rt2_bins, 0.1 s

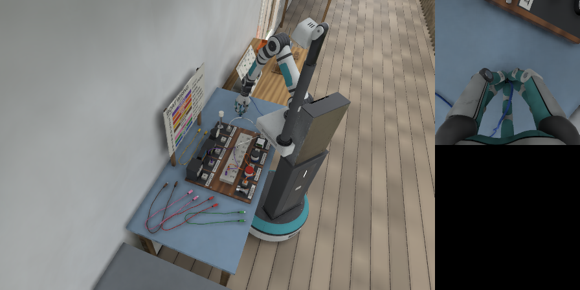R 469 108 847, -8 18 -98, 99 10 -6, 12, tips 0 -14 147, 13 -4 147, 8 12 146, -9 11 147, -13 -4 147. Base. Camera -725 1041 2196, 55 -35 -76, -49 -87 4

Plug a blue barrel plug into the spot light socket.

0 128 126 128 122 126 128 250 128 131 127 125 129 127 126 125 126 130 125 127 132 130 126 128 128 128
